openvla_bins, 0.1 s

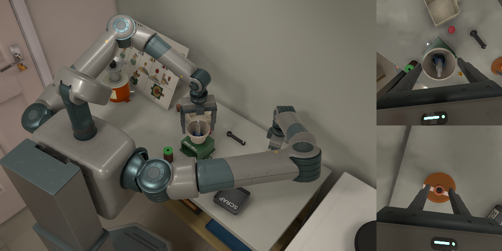R 366 139 1512, 0 69 72, -42 66 -63, 59. L 42 13 1470, 1 69 72, 99 -11 10, 111. Base. Camera 1217, 0 -69 -72

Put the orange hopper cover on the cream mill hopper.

127 128 128 128 129 127 58 128 128 128 128 128 128 222 128 128 128
